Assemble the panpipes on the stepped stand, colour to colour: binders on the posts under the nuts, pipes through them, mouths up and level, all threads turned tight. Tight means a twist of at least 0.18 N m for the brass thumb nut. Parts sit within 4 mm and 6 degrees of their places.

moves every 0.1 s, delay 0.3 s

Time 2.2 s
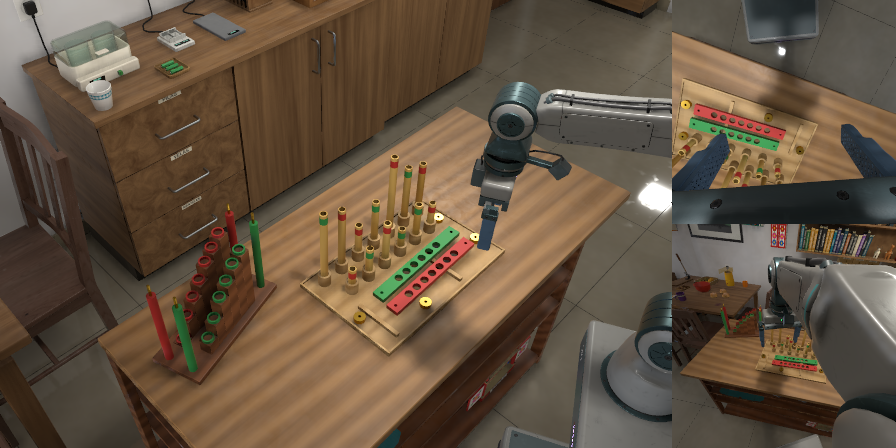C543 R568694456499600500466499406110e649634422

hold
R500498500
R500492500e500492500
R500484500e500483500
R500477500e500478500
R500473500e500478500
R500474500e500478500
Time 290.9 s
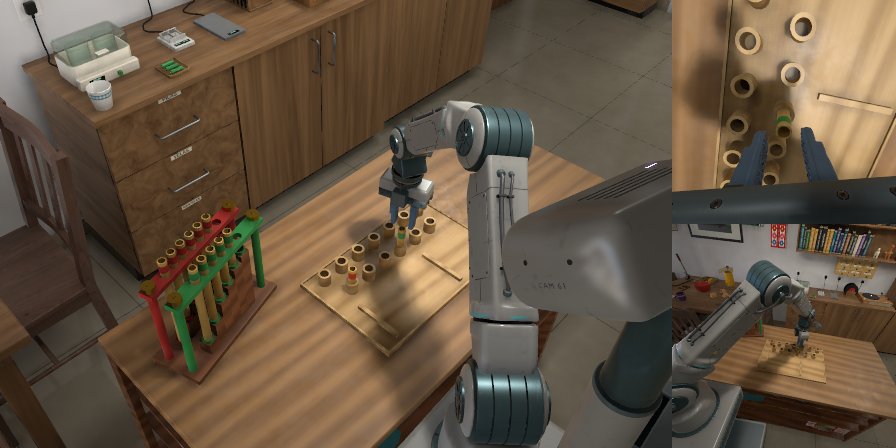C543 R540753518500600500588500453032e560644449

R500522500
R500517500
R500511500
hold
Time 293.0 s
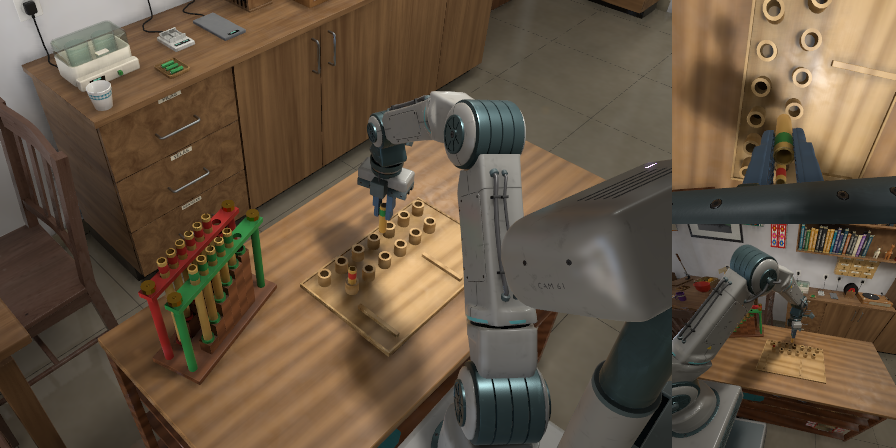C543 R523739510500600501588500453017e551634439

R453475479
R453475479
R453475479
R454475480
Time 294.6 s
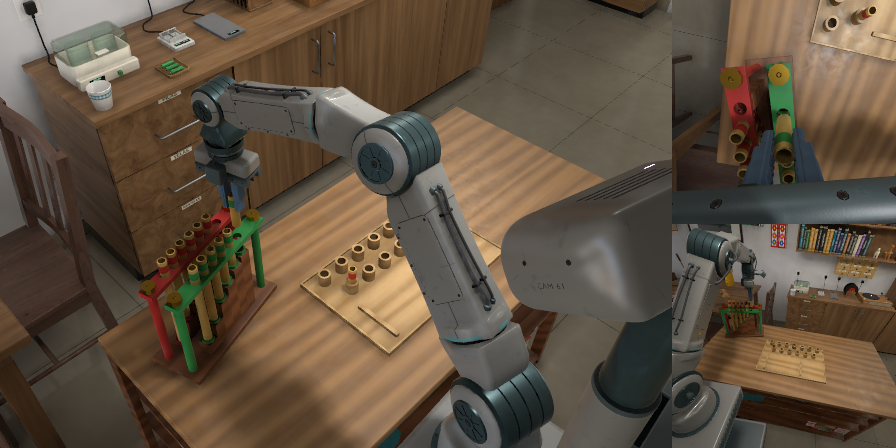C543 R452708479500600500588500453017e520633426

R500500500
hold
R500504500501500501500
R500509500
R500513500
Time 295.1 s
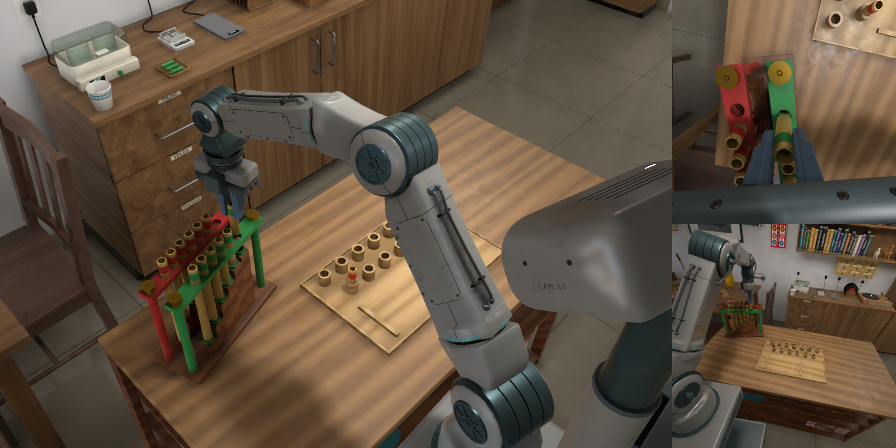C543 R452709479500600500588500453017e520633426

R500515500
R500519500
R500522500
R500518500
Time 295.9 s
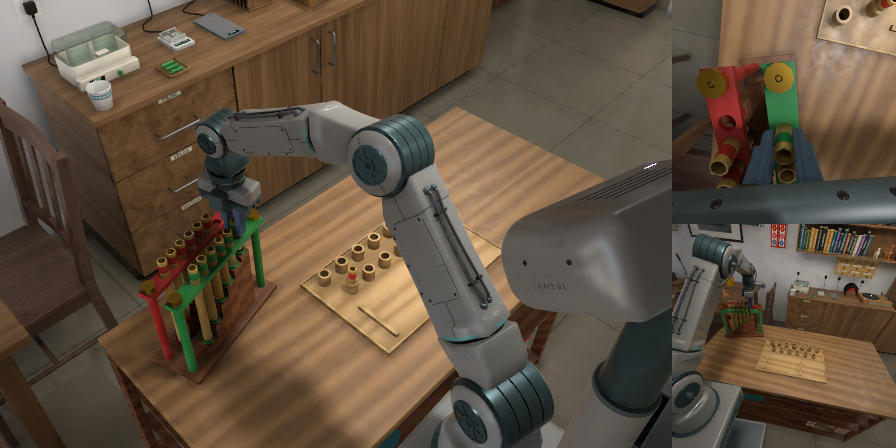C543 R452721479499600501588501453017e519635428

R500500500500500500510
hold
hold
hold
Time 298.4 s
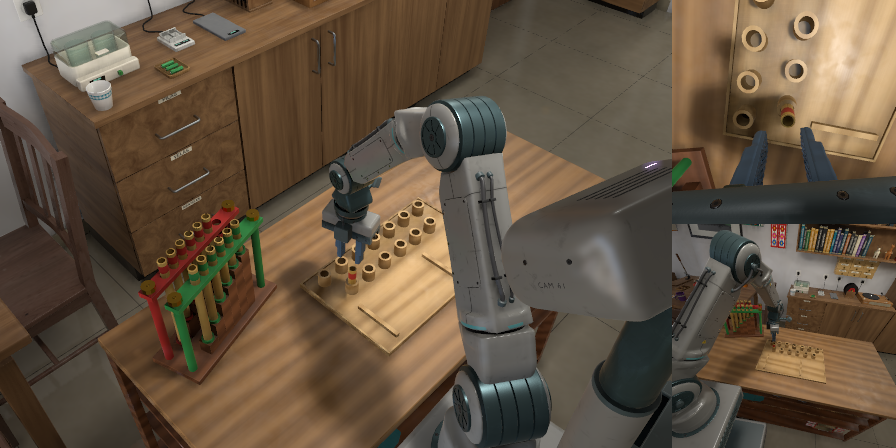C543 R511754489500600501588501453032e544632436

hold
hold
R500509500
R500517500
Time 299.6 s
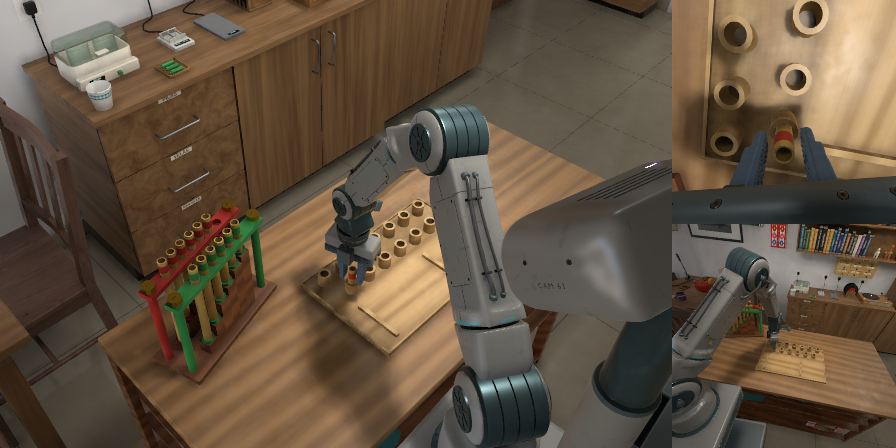C543 R511767489500600501588501453032e541639443

hold
hold
R500498500
R500488500
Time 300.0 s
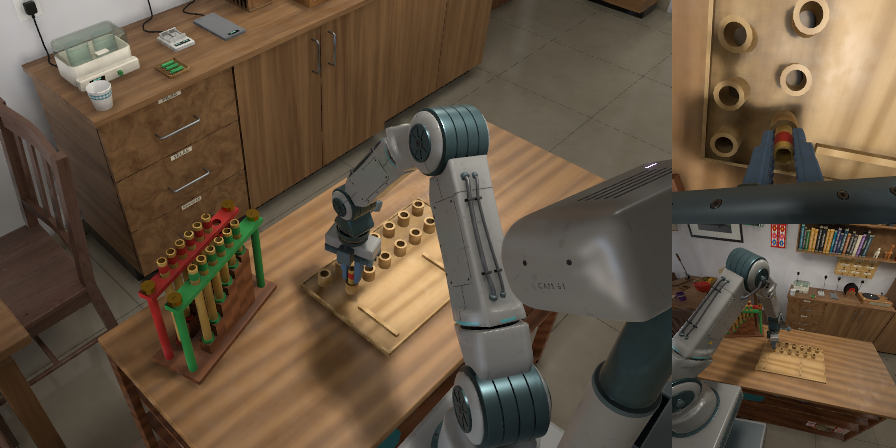C543 R511767489500600501588501453017e541639443

R500475500
R500461500
R498452500
R492447500
R486446500
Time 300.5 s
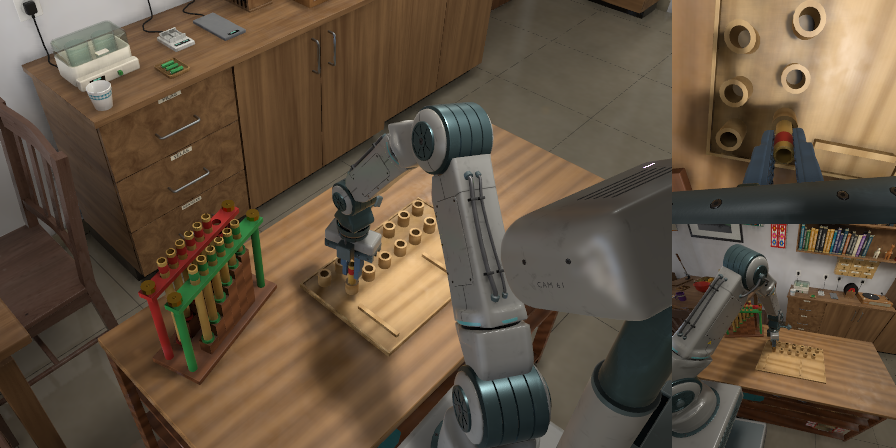C543 R511757489500600501588501453017e544634438

R478448500
R471451500
R464457500
R459462500
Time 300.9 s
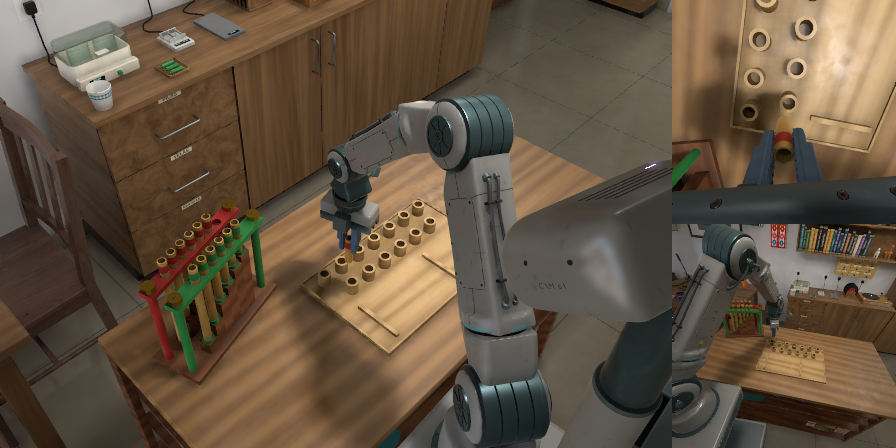C543 R507737489500600501588501453017e545626429

R454468501
R451473501
R449476501
R448477500
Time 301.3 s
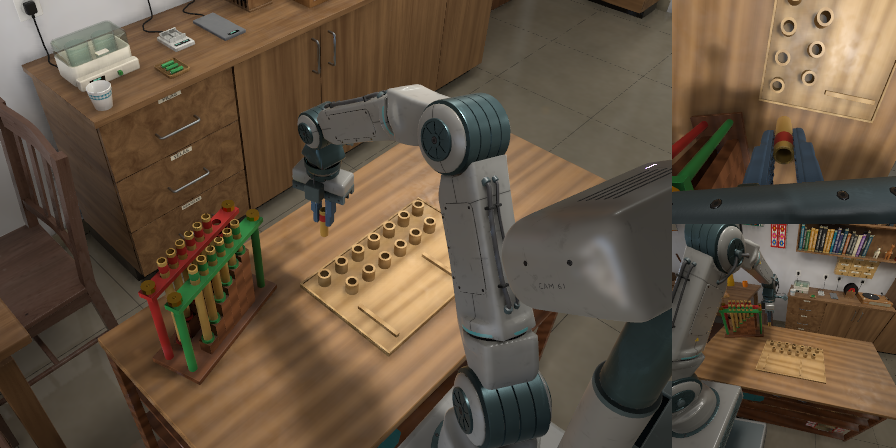C543 R488718489500600501588501453017e539625426

R448477500
R448478500
R447479501
R449484501
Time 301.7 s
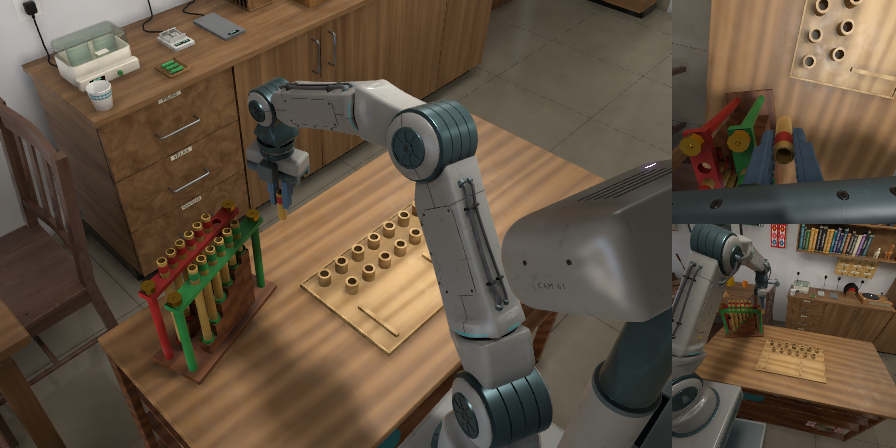C543 R469709489500600500588501453017e528631429

R457500500
R468517500
R482526501
R493525501
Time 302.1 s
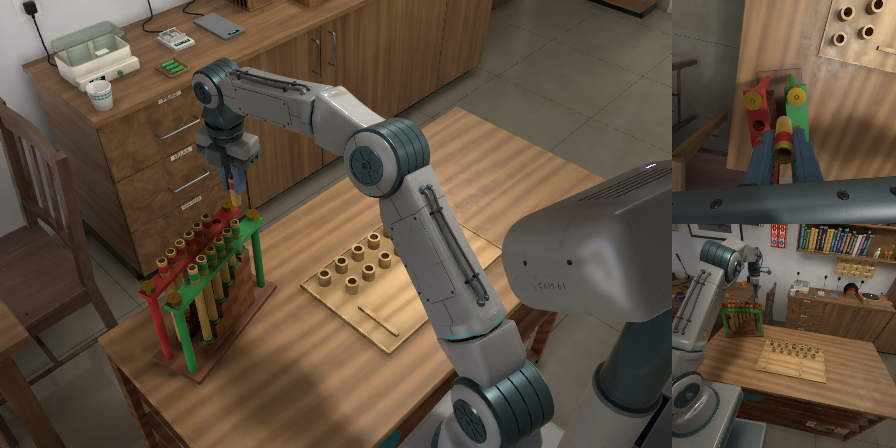C543 R445702489500600500588500453017e513643432

R499515500
R501505500
hold
hold
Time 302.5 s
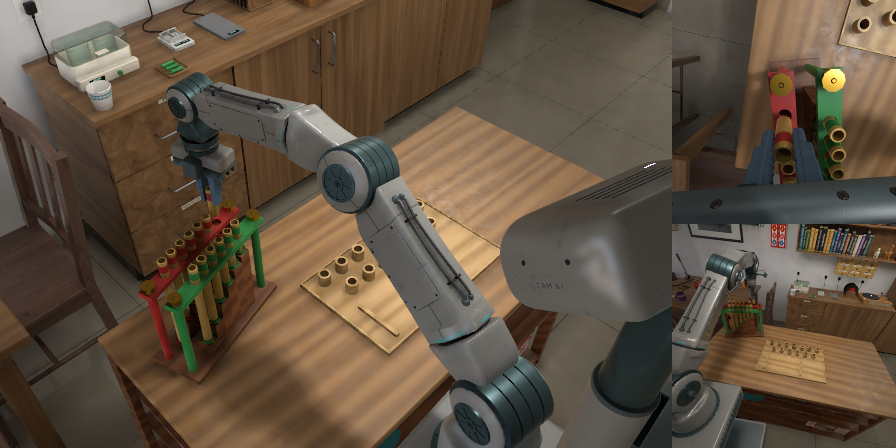C543 R440711489500600501588501453017e509648433

R500500500499500501500
R499502498494500505500
R498504497490500509500
R498505498492500507500
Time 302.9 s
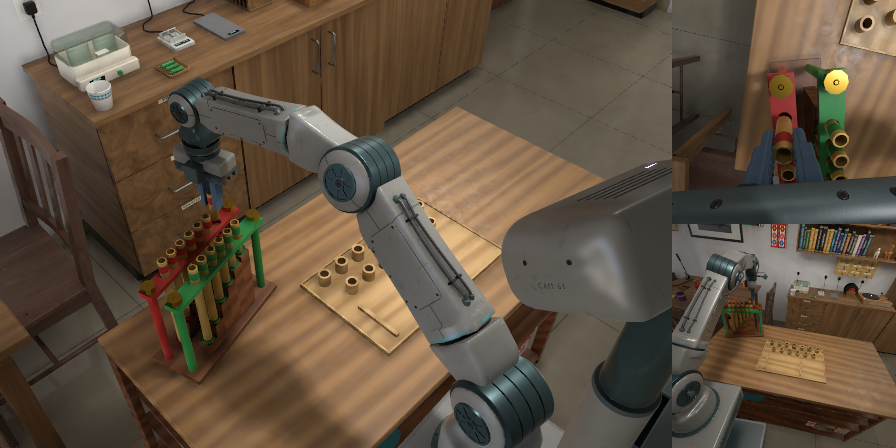C543 R441711489499600500588501453017e509648434

R499505499497500503500
R499505499
R500505500
R501504500
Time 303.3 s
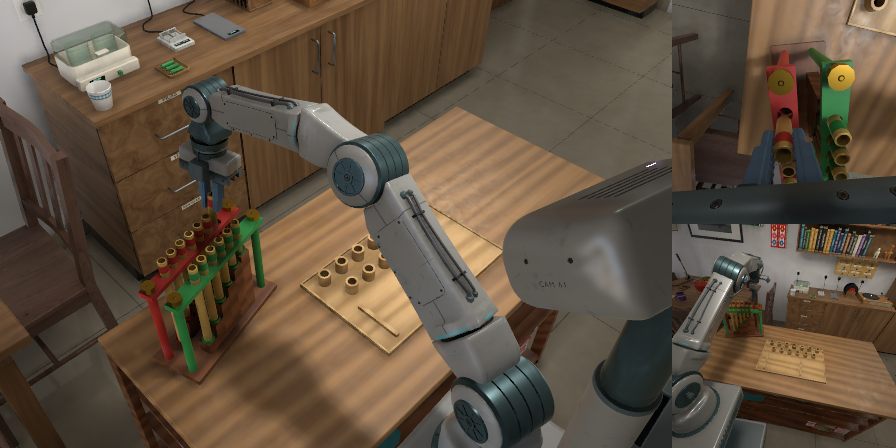C543 R440713488490599490588504453017e512649437

R500500500500500500500
hold
hold
hold
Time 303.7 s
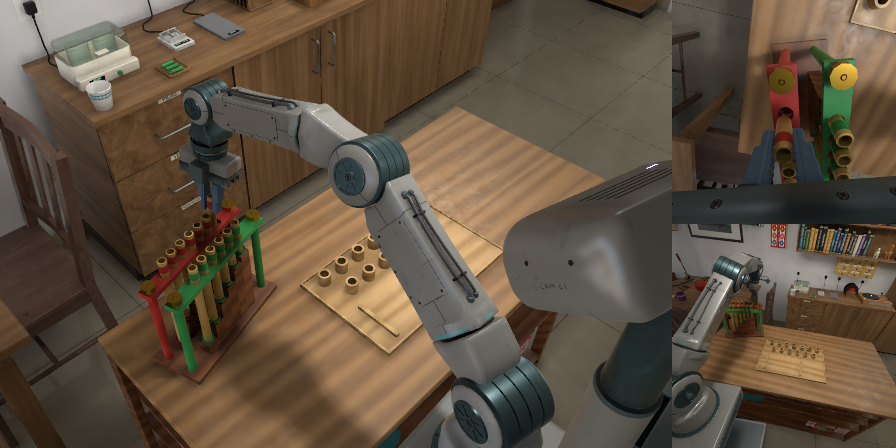C543 R440714488490599491588505453017e513649437

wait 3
R500499500
R499498501
R498500501
R499504500
R500505500
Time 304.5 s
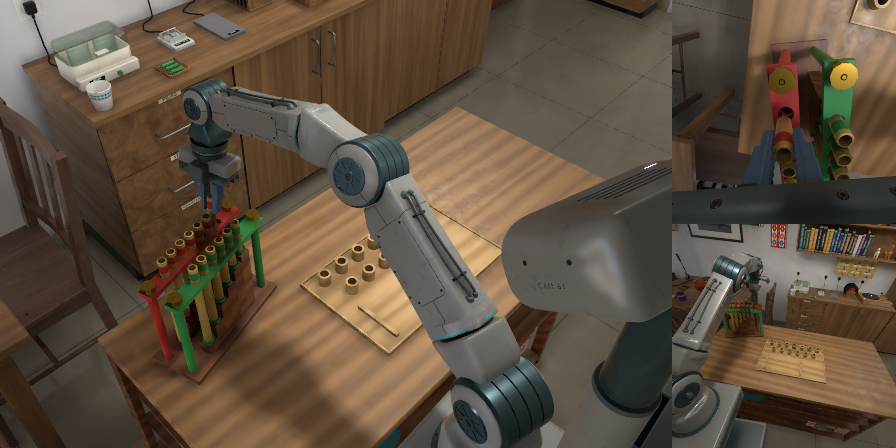C543 R440713488490599491588505453017e512649437

R500505500
R500500500500500500500
hold
hold
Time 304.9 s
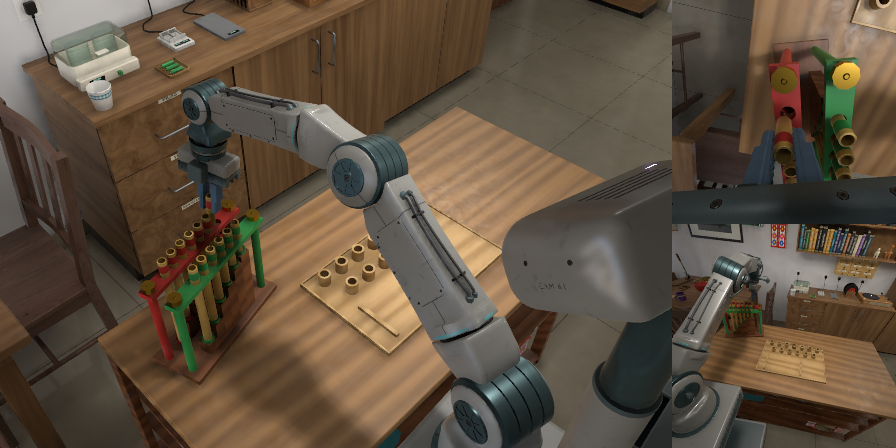C543 R439714488489599491588505453017e512649437

hold
hold
hold
hold
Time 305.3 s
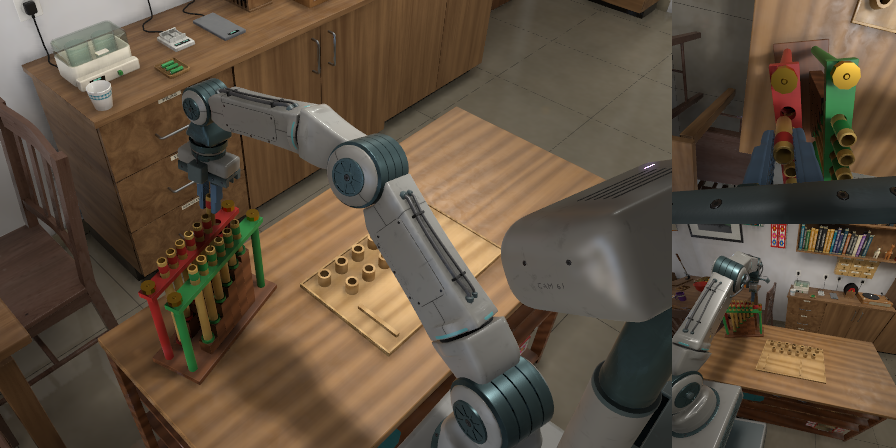C543 R439714488489599491588505453017e512649437

R501500500499500499500
R502498500
R501499500
R501502500
R500505500
R500504500
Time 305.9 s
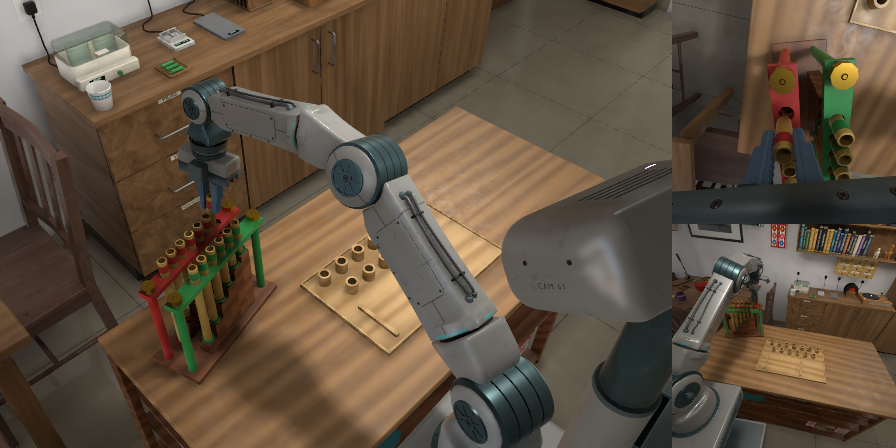C543 R440713488490599490588504453017e512649437

R500500500
hold
hold
R500500500
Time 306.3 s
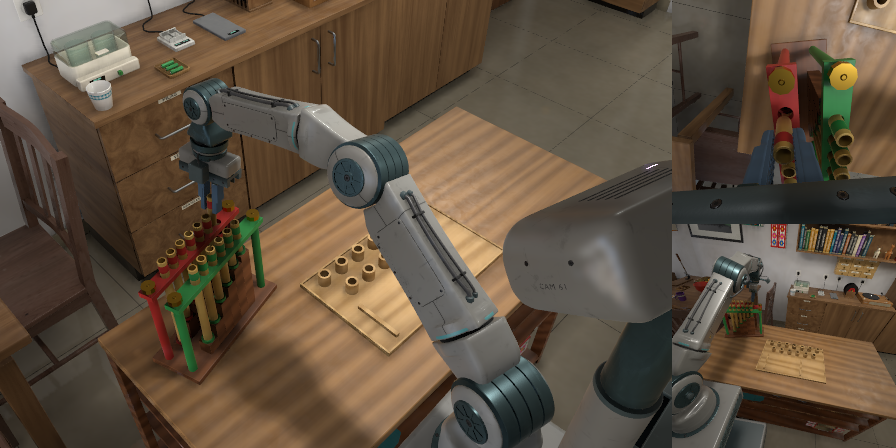C543 R440714488490599490588504453017e512649437

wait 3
R500499501
R501498502
R501499502
R501502501
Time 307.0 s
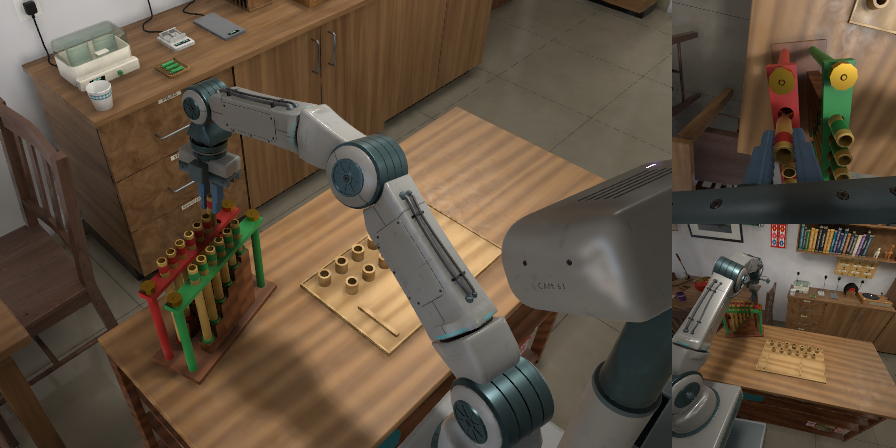C543 R440713489490599490588504453017e512650437

R500505500
R500504500
R500504500
R500500500
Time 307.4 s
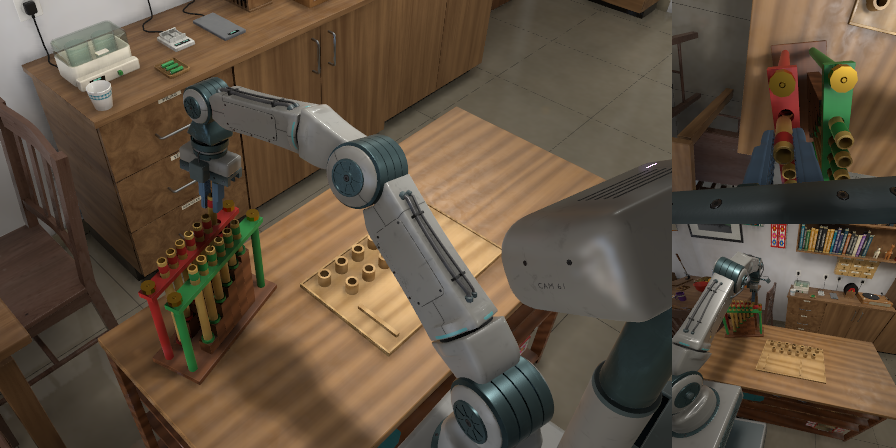C543 R440714489490599490588504453017e512650438

hold
hold
hold
hold
hold
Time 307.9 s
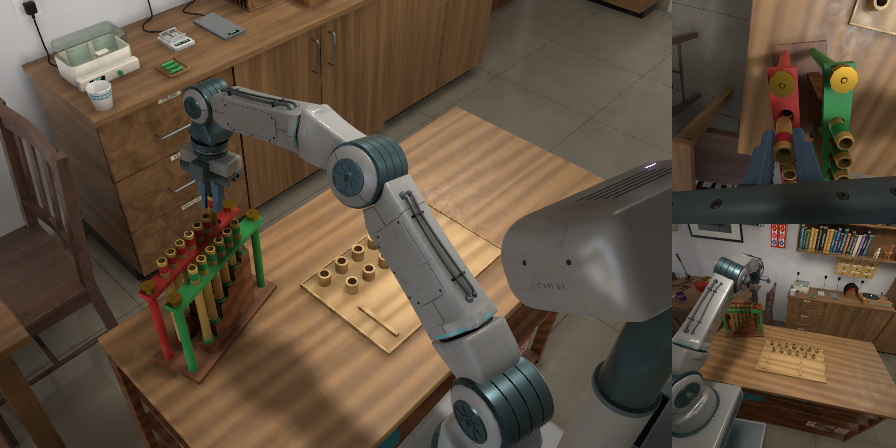C543 R440714489490599490588504453017e512650437

R499499499
R498498498
R498497497
R499499497
R500503499
R500506500
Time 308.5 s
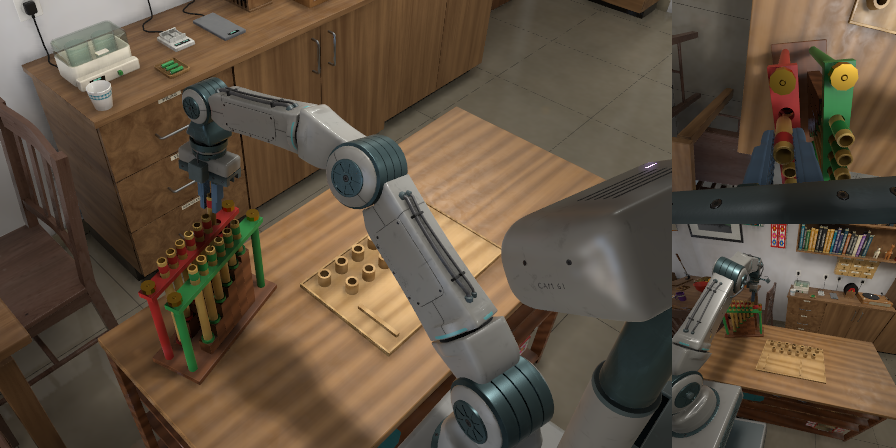C543 R439713488490599490588504453017e512650437

R500505500
R500500500
hold
hold
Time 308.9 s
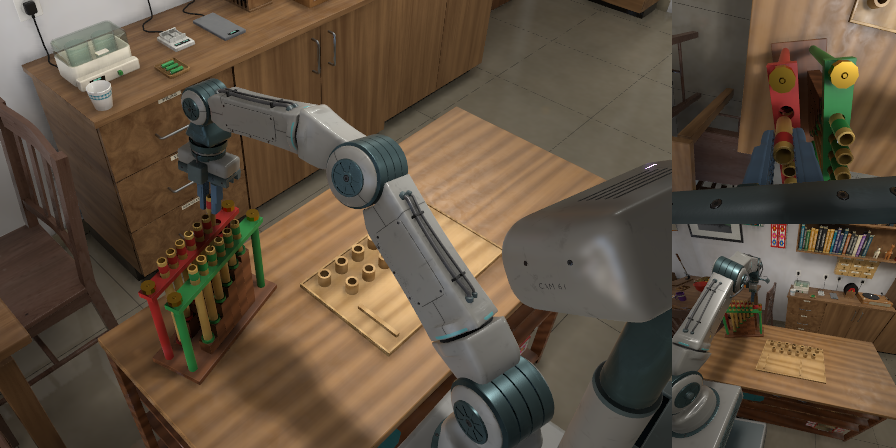C543 R439714488490599491588504453017e512649437

hold
hold
hold
hold
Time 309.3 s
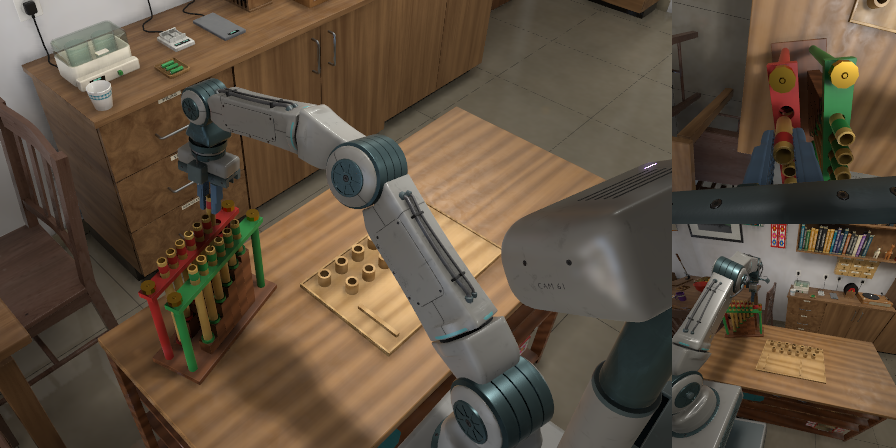C543 R439714488490599490588504453017e512649437

R501499500
R503498500
R504497500
R503500500
R501504500
R499506500
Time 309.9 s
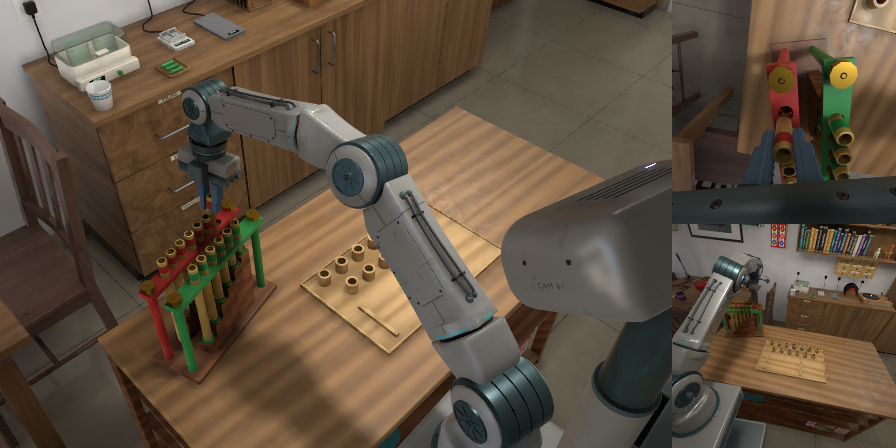C543 R440713488490599490588504453017e513649437

hold
R500500500
hold
hold
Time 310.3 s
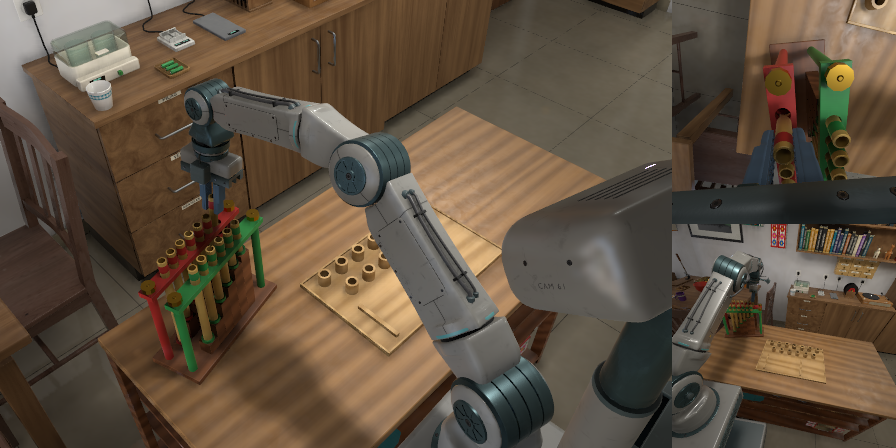C543 R441714488490599490588504453017e513649437

R500500500
hold
hold
R500497501501500500500
R499494501503500498500
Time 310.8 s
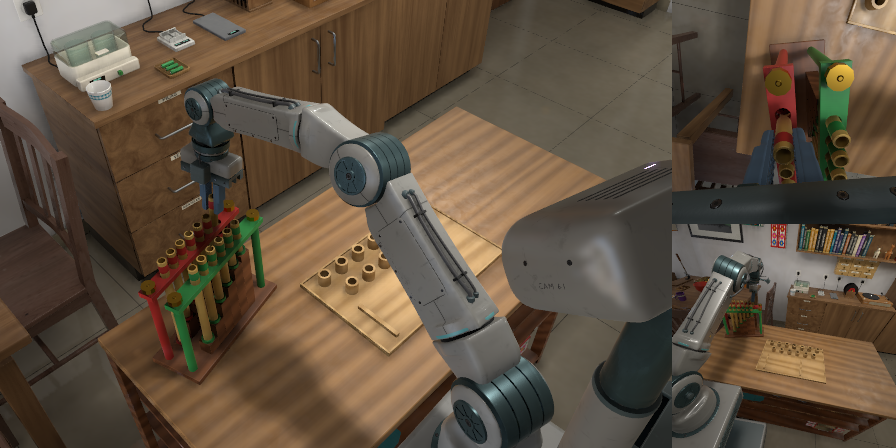C543 R441714488490599490588504453017e513649437

R500495502507500495500
R500499502510500492500
R500500502507500494500
R500500501503500497500
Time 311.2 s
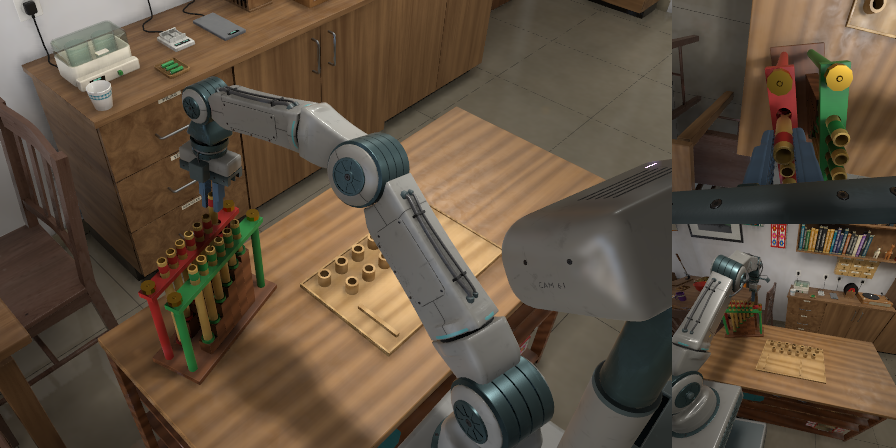C543 R441712489494600495588503453017e511648435

hold
hold
hold
R500503500
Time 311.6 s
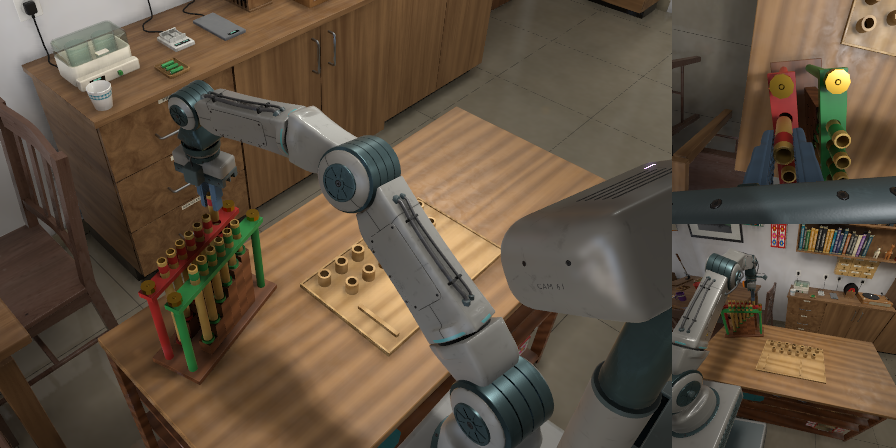C543 R441712489499600502588501453017e509648433

R501505500
R501506500
R500505500
R500505500
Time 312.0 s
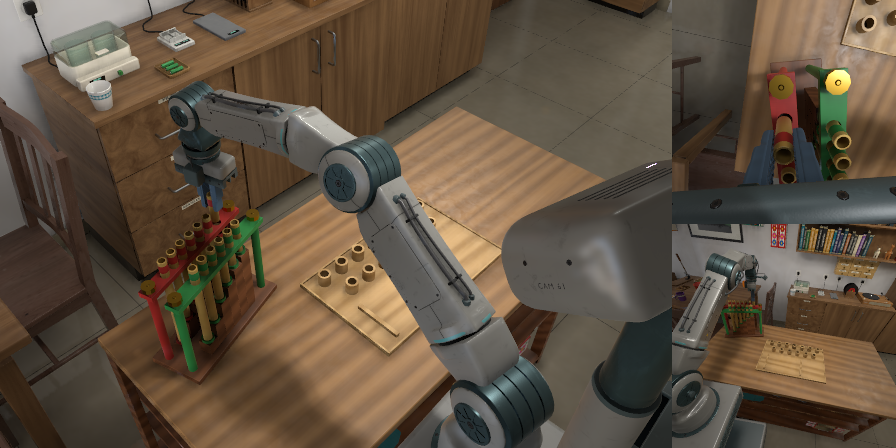C543 R441713489499600501588501453017e509648433

hold
hold
hold
R500506500
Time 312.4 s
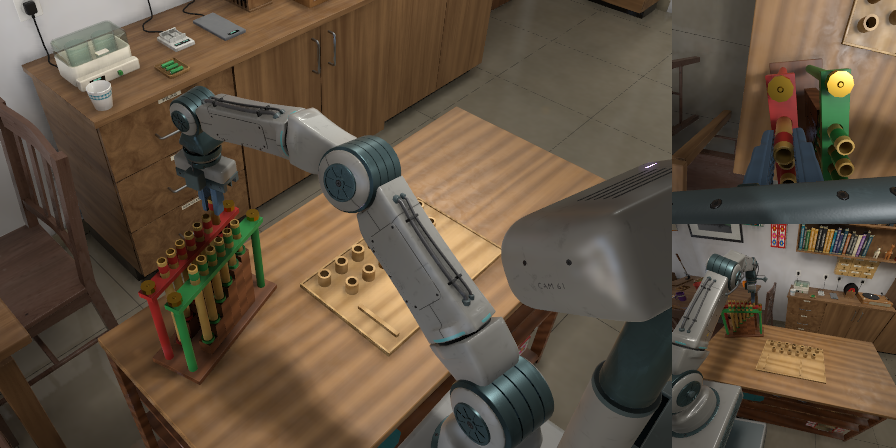C543 R441715489499600501588501453017e509648434

R500512500
R500514500
R500511500
R500509500
R500508500
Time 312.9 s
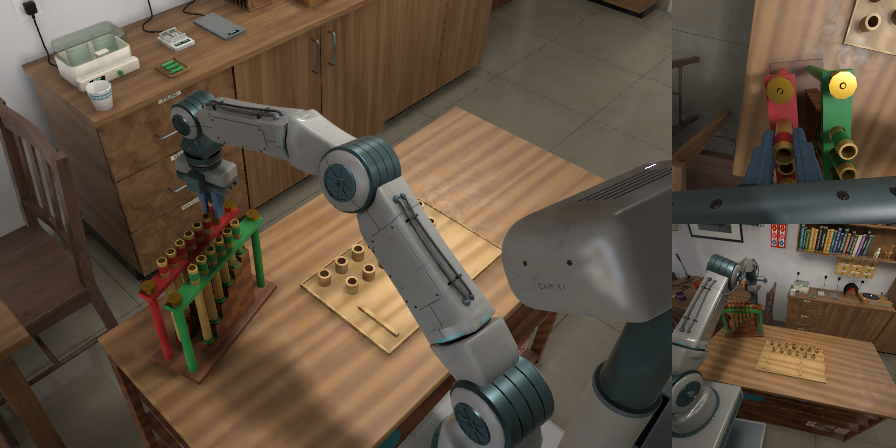C543 R441719489499600501588501453017e509649434

hold
hold
R500501500499500500510
hold
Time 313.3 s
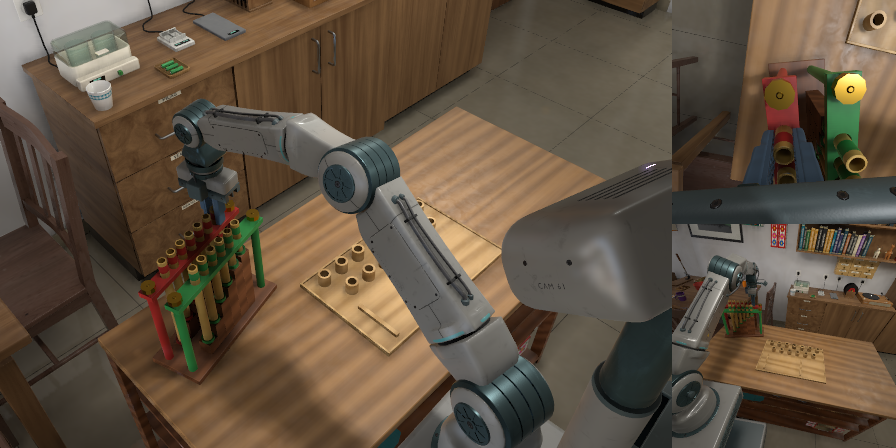C543 R441722489499600501588501453017e509649435

hold
hold
R500498499
R500491500
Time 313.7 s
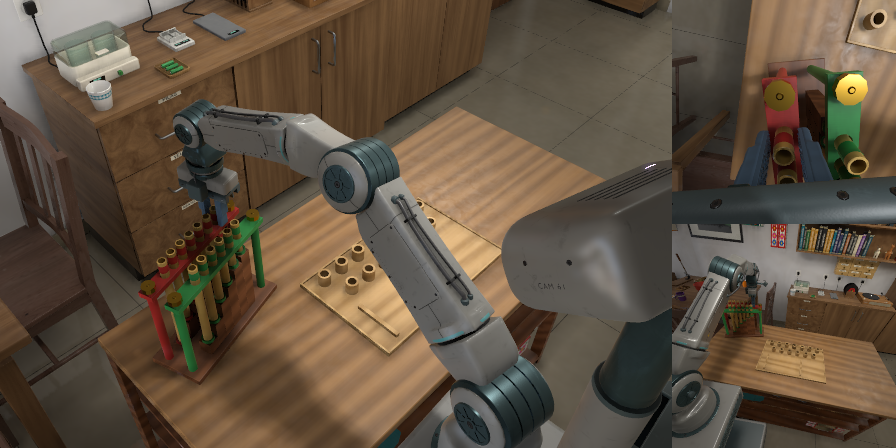C543 R441722489499600501588501453027e509650435

R501480500500500500540
R502467498500500500540
R504460496500500500535
R512463488
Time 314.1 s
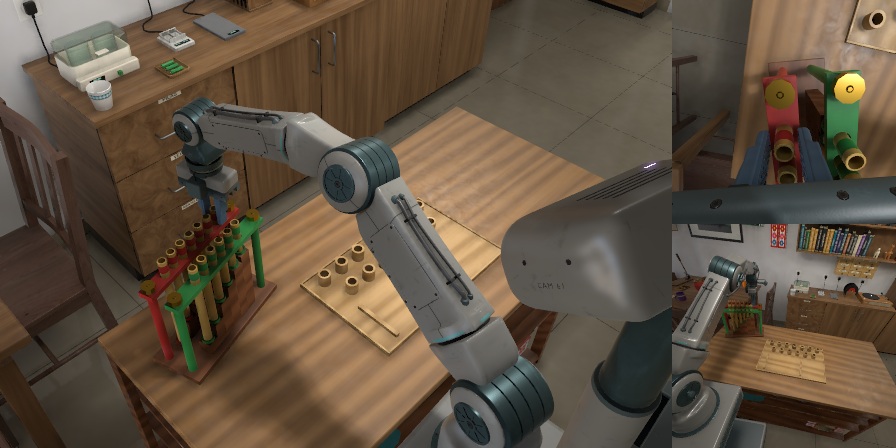C543 R441719489499600501588501453035e509649434

R521471480
R530480472
R534488468
R534492467500499500500
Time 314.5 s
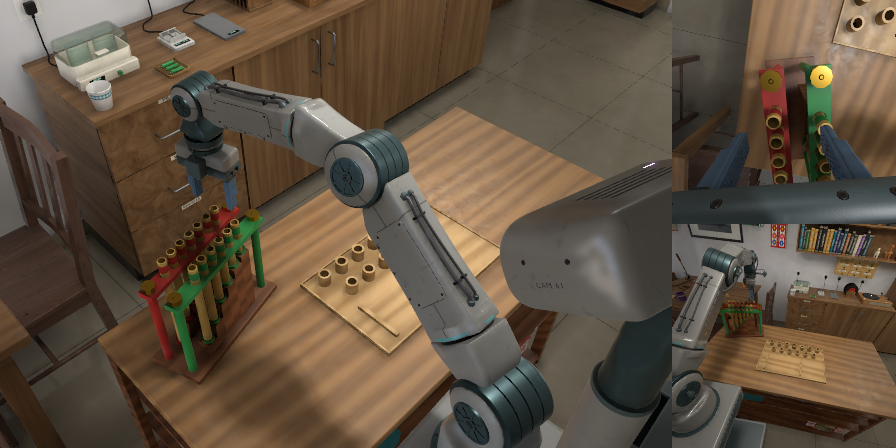C543 R445704484499600501588501453070e515639429

R532493469
R525495475
R517496483
R508498492
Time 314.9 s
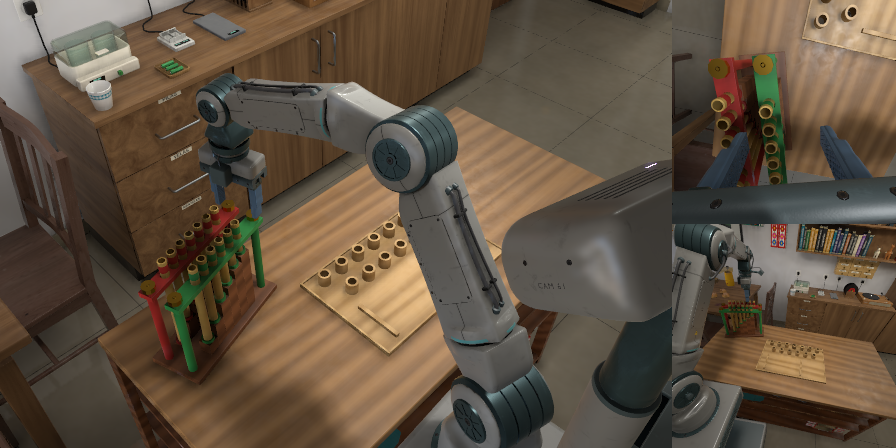C543 R461699470499600501589502454070e528624418

hold
hold
hold
hold
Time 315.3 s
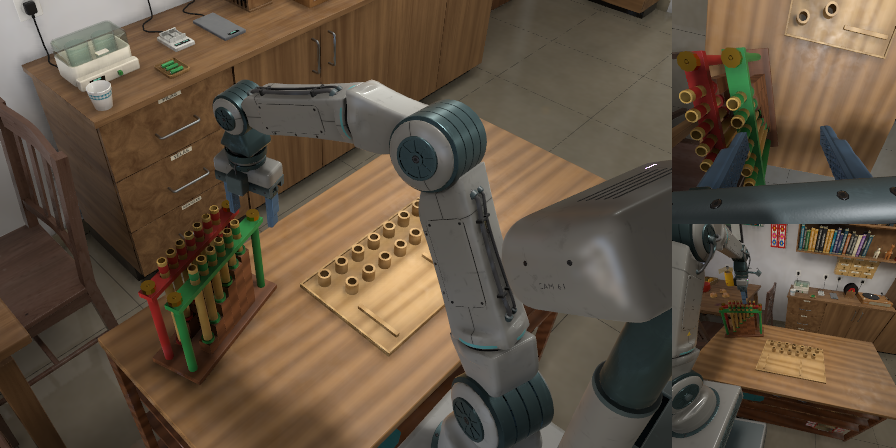C543 R464699466499600501589501454070e532620413

hold
hold
hold
hold
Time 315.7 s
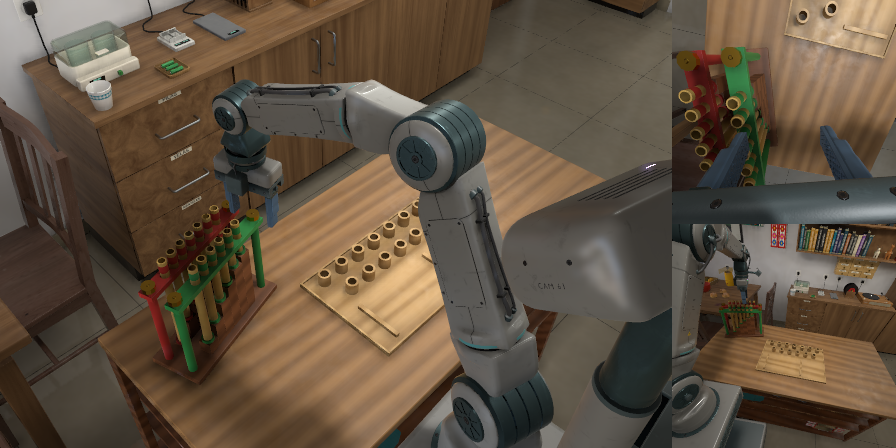C543 R464699466499600501589501454070e532620414

hold
hold
hold
hold
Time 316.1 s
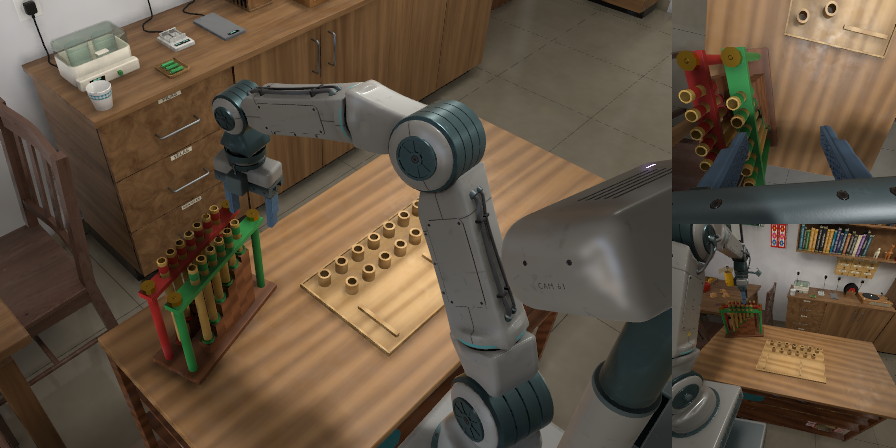C543 R464699466499600501589501454070e532620414

done
